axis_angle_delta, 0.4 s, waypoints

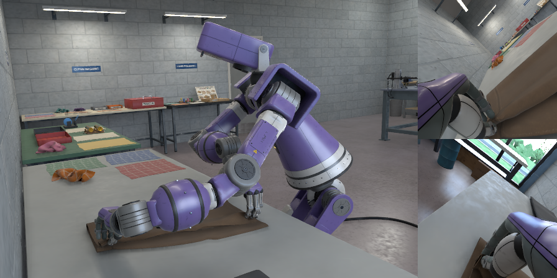R 179 257 833, 0 0 -100, -42 91 0, 0, tips 15 46 121, 18 59 125, 4 56 124, -12 53 122. L 595 362 833, 38 -35 -86, -38 79 -49, 7, tips 15 -36 124, 21 -58 126, 4 -58 125, -12 -58 122. Base. Camera 362 1250 1257, -6 -98 -18, -100 7 -5

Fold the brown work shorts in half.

right position: 0.0 0.0 0.0; thumb: 0.5 2.4 -1.3; index: 0.2 -2.1 -0.9; middle: 0.1 -0.8 -0.4; ring: 0.0 0.0 0.0
left position: -1.0 1.7 0.0; rotation: 0.91 -0.14 -0.39 0.3; gripper: 2.0; thumb: 0.0 0.8 0.0; index: 0.0 -0.7 -0.1; middle: 0.0 -0.7 0.0; ring: 0.0 -0.7 0.0
base: 0.0 0.0 0.0
